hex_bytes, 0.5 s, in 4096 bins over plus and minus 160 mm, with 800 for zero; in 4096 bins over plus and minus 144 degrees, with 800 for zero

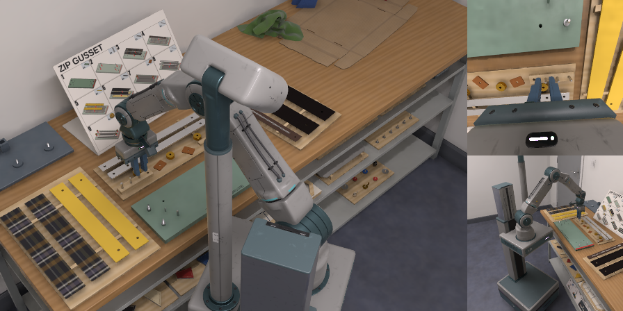R -264 1311 1207, 0 100 0, -75 0 -66, 15. Base. Camera 1379, 0 72 69, 100 0 0

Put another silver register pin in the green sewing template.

788801812804800800DBE800800800
